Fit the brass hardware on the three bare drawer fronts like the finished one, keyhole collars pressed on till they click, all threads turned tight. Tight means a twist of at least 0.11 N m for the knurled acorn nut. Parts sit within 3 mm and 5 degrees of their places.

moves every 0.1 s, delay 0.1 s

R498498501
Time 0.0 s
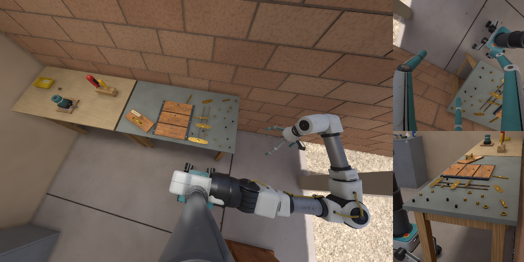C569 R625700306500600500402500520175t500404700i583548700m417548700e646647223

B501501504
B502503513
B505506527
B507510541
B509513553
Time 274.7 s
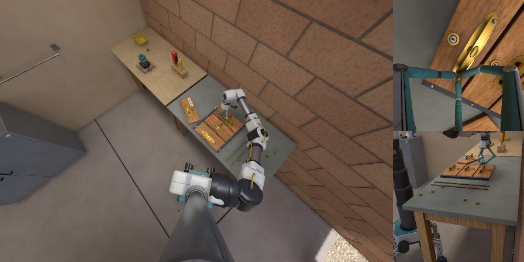C569 R560771394500600499421500439011t500489666i510507666m489507666e593689312

R498501499500584499500
R498501499500584499500
R499501499500584499500
R499501499500580499500t500505498i489496495m511496494
R499501500500562499500t500502499i496498498m504498498
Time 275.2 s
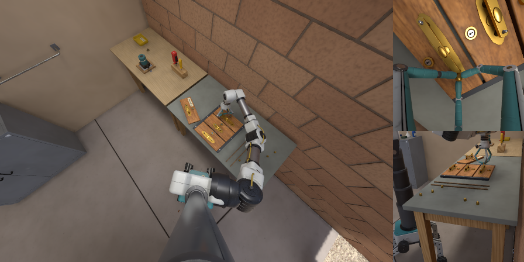C569 R560771394500600499415500552011t500490666i511507666m489507666e591694311

R499501500500536499500t500499500i500500501m500500501
R499500500500495500500i501501500m499500500
R499500500500459500500t500498500i501502500m498501500
R499499499500433501500t500498500i502502500m498501500
R499498499500421501500t500498500m498501500
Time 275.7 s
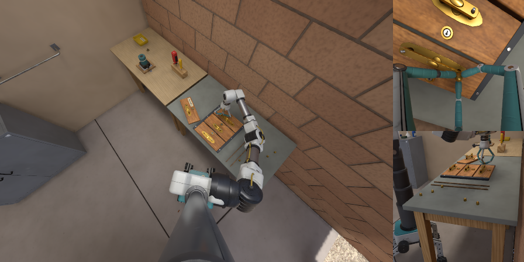C569 R560772394500600499425501567016t500487666i512508667m487508666e591693311

R499498499500417501500
R499498499500415500500t500498500
R499498499500414500500t500498501m500500501
R499498499500414500500t500498501i501500501
R499498499500414500500m499500501
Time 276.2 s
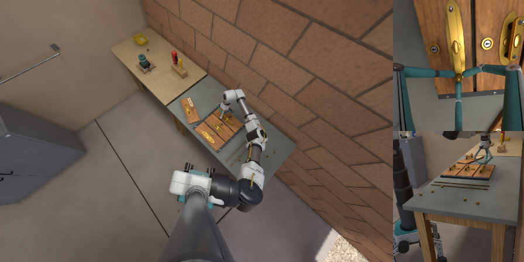C569 R560772394500600499406500465020t500484667i514508667m486508667e593690312

R499498499500415501500
R499499499500414501500e501495502
R499498499500414501500
R499498499500414500500
R499498499500414500500
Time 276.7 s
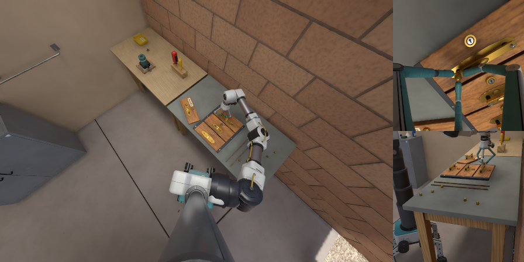C569 R560771394500600499491499400021t500483667i515508668m485508668e594687312

R498498499500415500500
R499499499500415500500
R499498499500414501500
R499498499500414501500
R499498499500414501500
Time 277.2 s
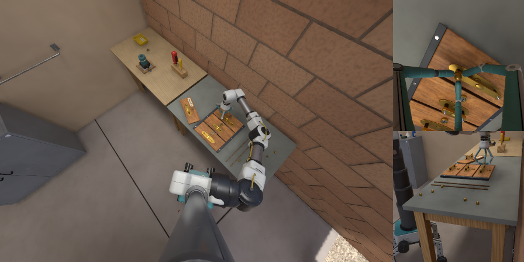C569 R560771394501600500579499439021t500483667i515508668m485508668e595685313

R499498499500414500500
R499498499500414500500
R499498499500414500500e499498502
R499499499499415500500
R499499499499415500500
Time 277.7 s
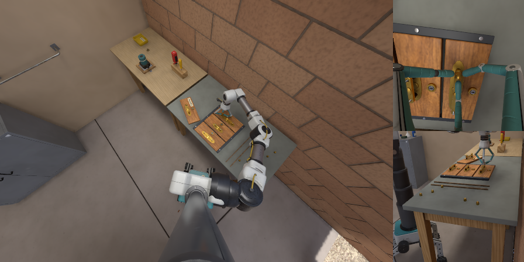C569 R560771394500600500589500545021t500483667i515508668m485508668e595682313

R499499499500414501500
R499498499500418501500t500502501i497499500m503499500
R499498499500439501500t500504501i495497500m505498500
R499498499500463500500t500505500m505498500
Rt500506500i500500499m504497500
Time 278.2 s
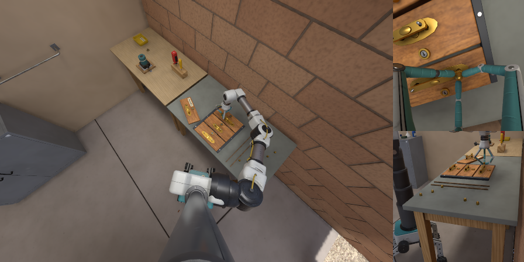C569 R560771394500600500499500600015t500486668i512507668m488507668e596681314

R499499499t500501499i498499498m501499499
Rt500504497i493495496m506497496
Rt500507494i489493493m510495493
Ri490494494m509495494
Rt500507496
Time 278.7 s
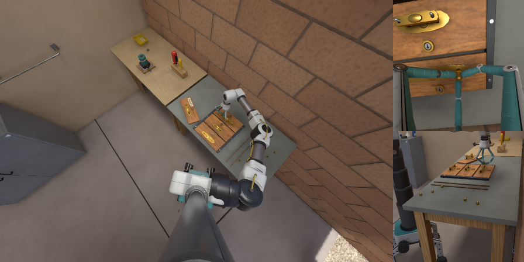C569 R560771394500600500490500599012t500488666i511507667m490506667e596681314

hold
hold
R499498499500525500500
R499498499500550500500
R499498499500571499500
R499498499500580499500
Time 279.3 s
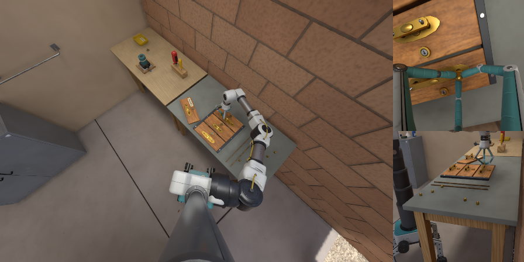C569 R560771394500600500517500599012t500488667i511507667m490506667e596681314

R499498499500583499500t500508496i488494494m511495494
R499498499500585500500t500509495i487493493m512494493
R499498499500585500500t500510494i486493492m513494492e497508498
R499498499500585499500
R499498500500585499500
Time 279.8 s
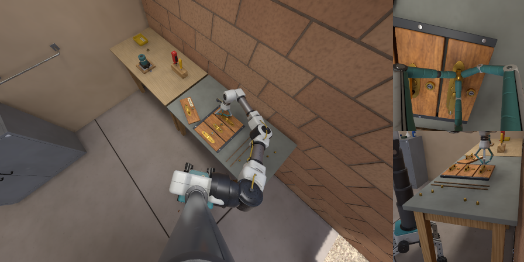C569 R560771394500600499598500521011t500489666i512507667m490506667e595683313

R500498500500586499500
R500498500501586499500
R500498499501586499500
R500498499500585499500
R500498499500585500500
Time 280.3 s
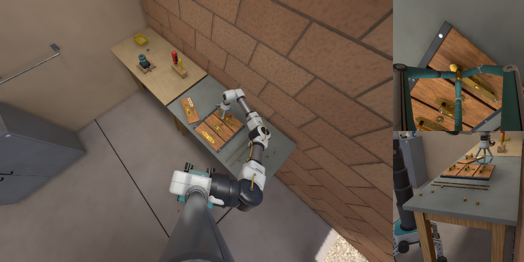C569 R560771394501600500562499421011t500489666i511507667m490506667e595685313

R501498499500585500500
R501498498501585500500e498510498
R501498498500585499500
R500498498500585499500t500509496m514494491
R500498498500586499500
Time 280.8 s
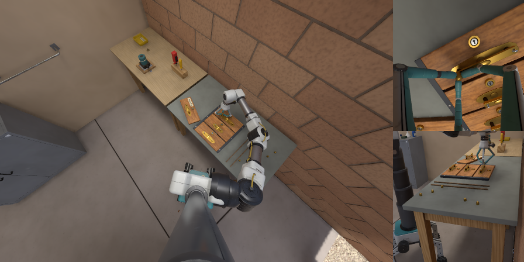C569 R560771394500600499457499410011t500489666i511507667m490506667e594688312

R500498498500586499500
R500499498501586499500
R499499498501585500500
R499499498501585500500
R499499498500585500500
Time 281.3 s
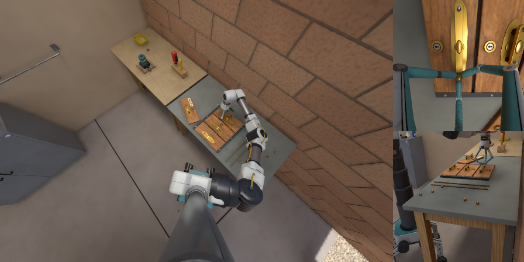C569 R560771394500600500401500488011t500489666i511506667m490507667e593690311

R499499498500585500500e493511498
R499499499500582499500t500506497i488495494m511494493
R499499499500563499500t500502499i496498498m504498498
R499499499500537499500t500499500i500500501m499500500
R498499499500495500500t500499500i501500500m499501500
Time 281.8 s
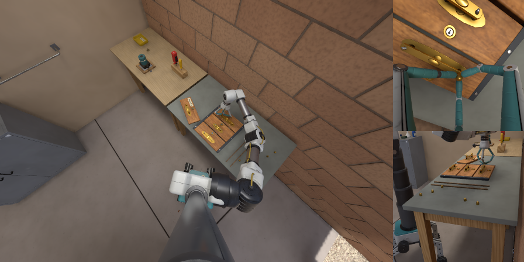C569 R560772394500600499440501580013t500488667i512507668m490508667e591694310

R498499499500459500500t500498500i501501500m498501500
R499498499500433500500t500498500i502501500m498501500
R499498499500421500500t500497500i503502500m497501500
R499498499500417501500i502501500m498501500
R499498499500415501500
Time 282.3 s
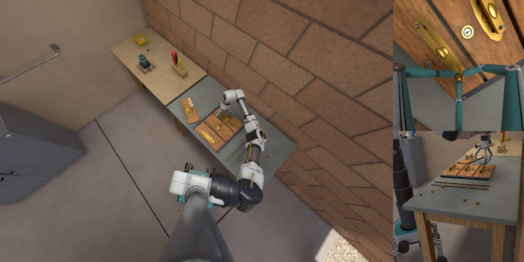C569 R560771394501600499402501520020t500484667i515508668m486509668e592692311

R499499499500415501500t500499500m499500500
R499499499500415500500
R499499499500415500500t500499501
R499498500500414500500m500499500
R499499499500414500500i500500499e501496502
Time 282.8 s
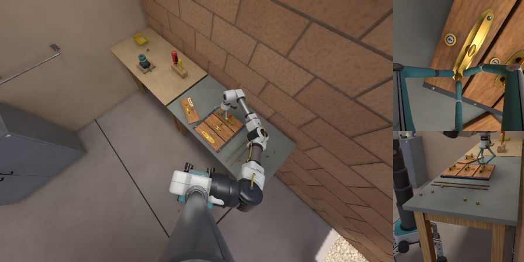C569 R560772394500600499439500421022t500483668i515508668m485509668e593688312

R499498499500414501500
R499498499500414501500
R499498499500414501500
R498499499500414500500
R499499499500414500500
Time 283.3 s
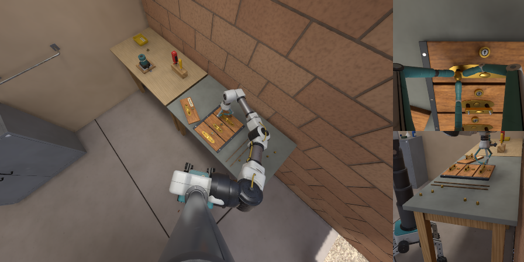C569 R560771394500600499545499411022t500483668i515508667m485509668e594686312

R499499499500414500500
R499498499500414500500
R499499499500415501500
R499499499500415501500
R499498499500415501500
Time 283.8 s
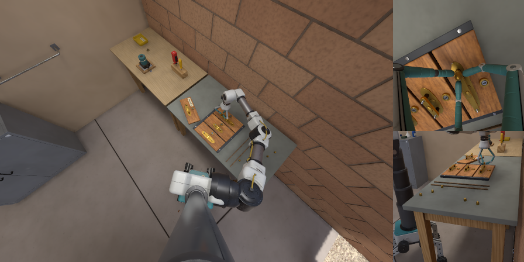C569 R560771394500600500600500501022t500483668i515508667m485509668e595683313

R499498499500414500500
R499498499500414500500
R499499499500414500500
R499499499499414500500e497499502
R499499499499418500500t500503500i498499500m503499500
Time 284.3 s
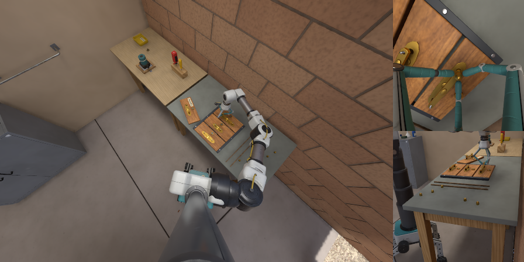C569 R560771394500600500543500590022t500483668i515508667m485509668e596681314

R499499499500439500500t500505500i496498500m504498500
R499499499500463500500t500505500i496498500m504497500
Rt500505500i496498500m504497500
Rt500501499i499500499m501499499
Rt500505496i494497496m505497496
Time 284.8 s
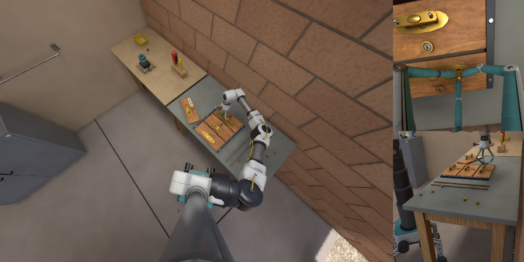C569 R560771394500600500490500600013t500488668i512507668m489506668e595681314

Rt500509494i490494493m510495493
Rt500511493i487492492m513493492
hold
hold
Rt500509495
R498497499m513494493
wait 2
R498497499500525500500
R498497499500550500500
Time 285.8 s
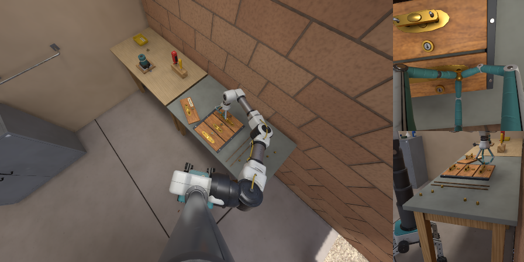C569 R560772394500600500490500599011t500489666i512507667m490506667e595681314

R498497499500571500500
R498497500500580500500
R498497500500583499500
R498497500500585499500
R499497500500585499500
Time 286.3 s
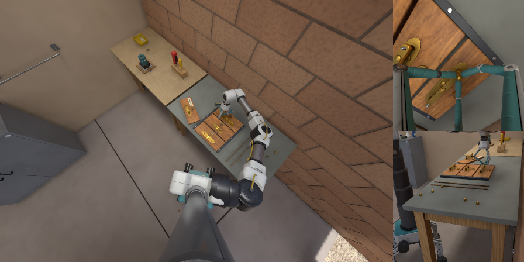C569 R560772394500600499572500569011t500489666i512506667m490506667e595682314

R499497500500585499500
R499497500501585500500
R500497500501585499500e497508498
R500497500500586499500
R500497500500586499500
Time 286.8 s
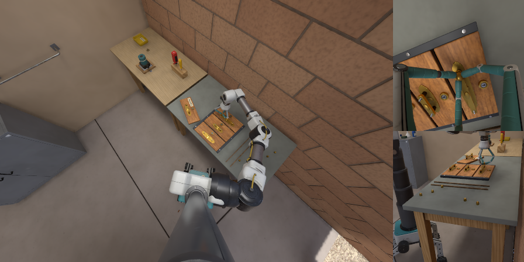C569 R560772394500600500597500477011t500489666i512506667m490506667e595684313

R500497499500586500500
R500497499501585500500i486492491m513495491
R500497499501585499500
R500497499500585499500
R500497498500585499500
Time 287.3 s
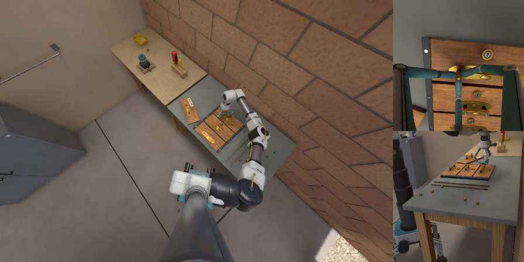C569 R560772394500600500511500401011t500489666i512506667m490506667e594687312

R500497498500585500500
R500497498500585500500
R500497498500585499500
R500497497500586499500e496510498
R499497497500586499500
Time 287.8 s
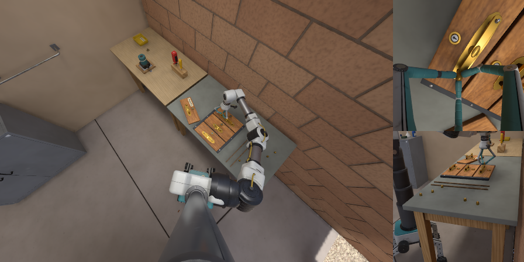C569 R560772394500600499416500446011t500489666i512506667m490506667e593689311

R499497497501586499500t500508496m514495492
R499497497501585499500
R498498498501585499500
R498498498500581500500t500506497i489494494m511496494
R498498498500563500500t500502499i496498498m504499498
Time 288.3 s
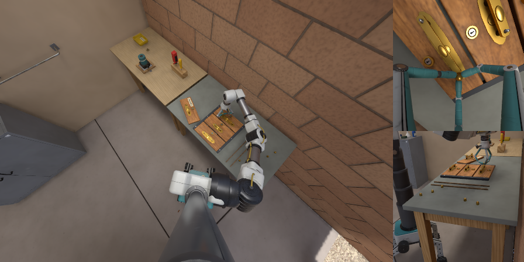C569 R560771394500600500414501552011t500489667i512506667m490506667e592693310

R498498498500536500500t500499500i500500501m499500500
R498498499500495500500i501501500m499501500
R498498499500459500500t500498500i502501500m498501500
R498498499500434500500t500498499i502501499m498501499
R499498499500422500500t500497499m498501499
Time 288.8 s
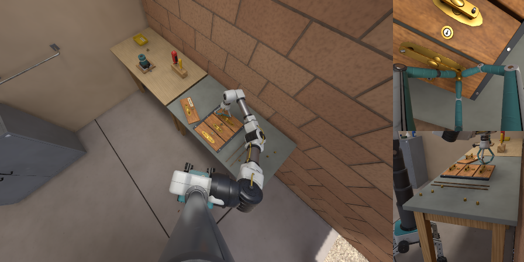C569 R560771394500600499425500566016t500486667i514507667m488508668e591693311

R499499499500417500500i501501500m498501500
R500499499500415500500
R500499499500414500500t500499501
R499498499500414500500m499500500e501494502
R499498499500414500500
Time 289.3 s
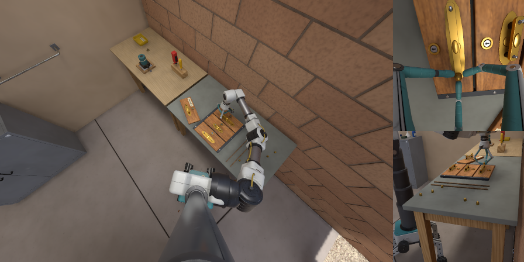C569 R560771394500600499406500465021t500483667i515508667m486509667e593689312

R498499499500415501500
R499499499500415501500
R499499499500414501500
R499498499500414500500
R499498499500414500500
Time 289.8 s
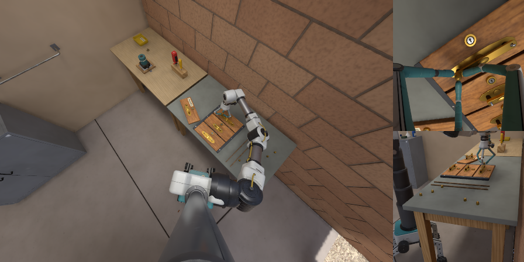C569 R560772394500600499490499400021t500483667i515508667m485509667e594687312

R499499499500414500500
R499499499500414501500
R499499499500414501500
R499498499500415501500
R499499499500415500500
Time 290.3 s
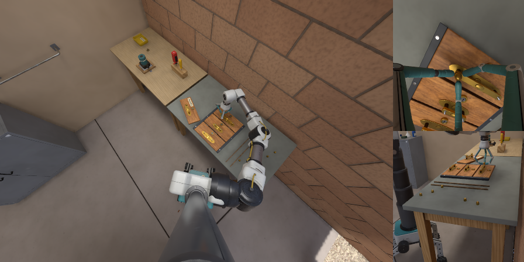C569 R560772394500600499586500448021t500483667i515508667m485509667e595684313

R499498499500415500500
R499498499500414500500e499498502
R499498499500414500500
R499499499500414501500
R499499499500414501500
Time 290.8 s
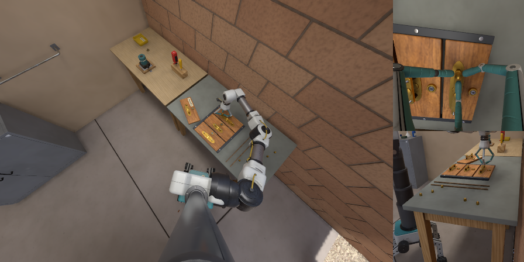C569 R560771394501600500584500554021t500483667i515508667m485509667e595682314

R499499499500414500500
R499499499500418500500t500503500i498499500m502499500
R499498499500439500500t500505500i496498500m504498500
R499498499t500505500i496498500m504498500
R499499499500484500500t500505500i496498500m504498500
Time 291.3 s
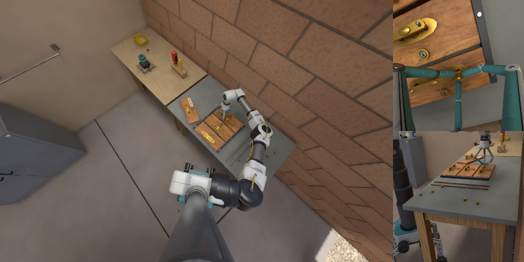C569 R560771394500600500499500600015t500487668i512507667m488507667e596681314

R499499499t500502499i498499499m502499499
Rt500505496i493496496m507496496
Rt500509493i489493492m511494492
Rt500510493i487492492m513493492
hold
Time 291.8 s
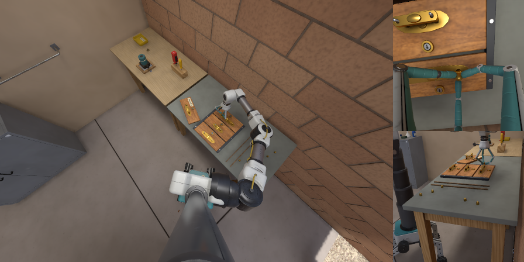C569 R560772394500600500490500600011t500489666i511507667m489506666e596681314

Rt500509495
hold
hold
R499498499500524500500
R499498499500549500500
R498498499500571499500
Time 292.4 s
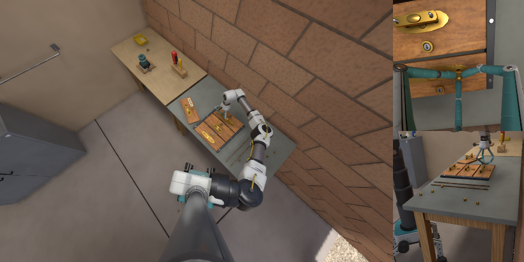C569 R560772394500600500500500600011t500489666i511506667m490506666e596681314

R498498499500580499500
R499498500500583499500
R499498500500584500500
R499498500500585500500e496508499
R499498500500585500500
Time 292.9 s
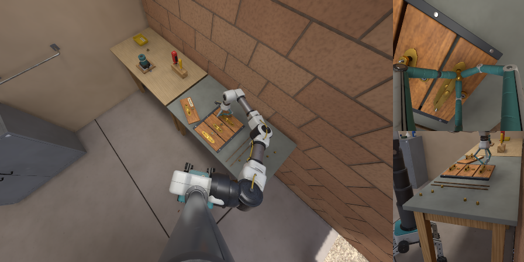C569 R560772394500600500586500552011t500489666i511506667m490506667e595682314

R499498500500585499500
R500498499500585499500
R500498499500586499500
R500498499500586500500t500508496i486493491
R500498499500586500500
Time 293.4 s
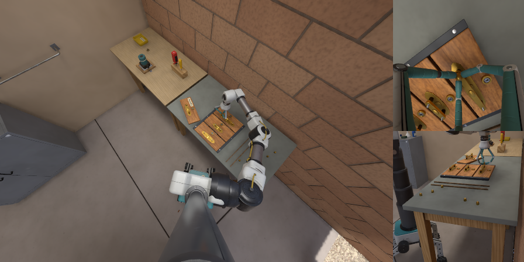C569 R560772394500600499584499446011t500489666i511506667m490506667e594685313

R500498499500585500500
R500498499500585499500
R500498499500585499500e496509498
R500498498500585499500
R500499498500585499500
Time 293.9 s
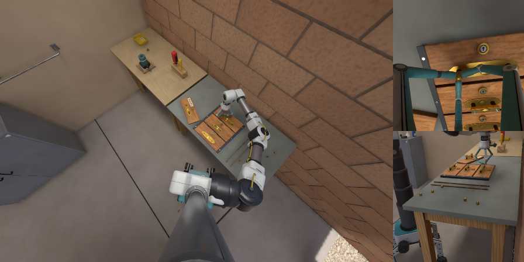C569 R560772394500600499500499400011t500489666i511506667m489506667e594687312

R499498498500585499500
R499498498500585499500
R499499498501585499500
R499499498501585499500
R499499498501585500500
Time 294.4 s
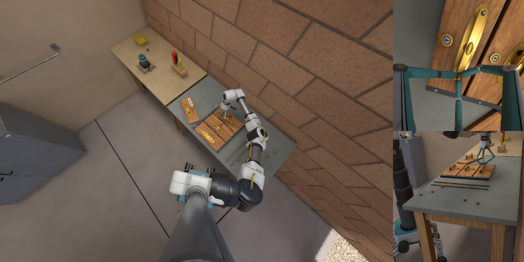C569 R560772394500600499406500465011t500489666i511506667m489506667e593690311

R499499498500585500500
R499499498500585500500
R499499498500582499500t500506497i489495493m510495494
R498499498500563499500t500502499i496498498m503498498e494509498
R498499499500537499500t500499500i500500501m499500500
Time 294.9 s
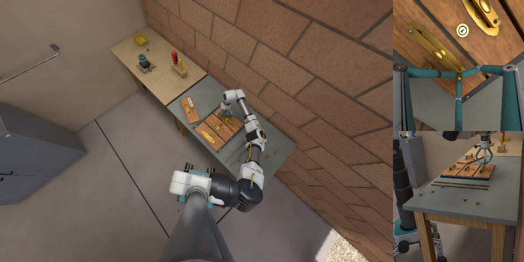C569 R560772394500600499420500560011t500489666i511506667m490506667e592692310

R498499499500496500500t500499500i501500500m499500500
R498498499500459500500t500498500i502501500m498501500
R499499499500433500500t500498500i502501500m498501500
R499498499500421500500t500497500i502501500m498502500
R499498499500417501500
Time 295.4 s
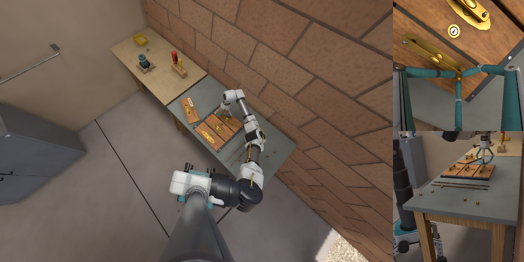C569 R560772394500600499413501550017t500486667i514508668m487508667e592692311

R499498499500415501500t500498500i501501500
R499499499500415501500t500499501
R499499499500414500500t500499501
R499498500500414500500
R499498499500414500500
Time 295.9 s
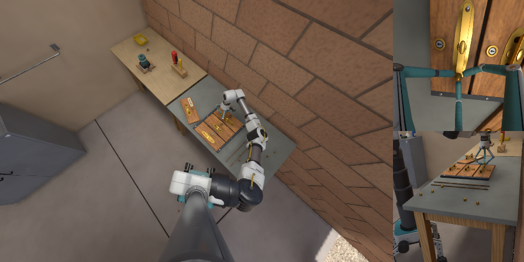C569 R560772394500600499417500445021t500483667i515509668m486509667e593689312

R499499499500415501500m499500500
R499498499500415501500
R499499499500414501500
R499499499500414500500e500496502
R499499499500414500500
